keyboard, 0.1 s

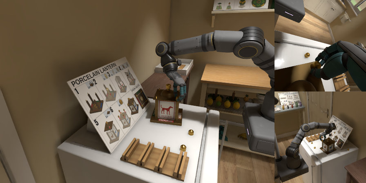R 170 326 678, 0 100 0, 39 0 -92, 18, tips 13 24 105, 18 55 105, 3 54 105. Base. Camera 459, -1 40 92, 100 3 0

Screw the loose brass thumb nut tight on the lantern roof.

> e7 x4 thumb 1 3 -1
